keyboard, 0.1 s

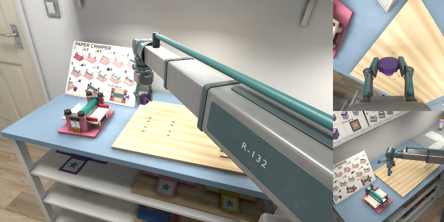R -79 418 782, 0 100 3, 85 -2 52, 49. Base. Camera 529, 3 52 85, 100 -5 0

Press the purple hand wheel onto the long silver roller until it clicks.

> a21 w11 e4 x9
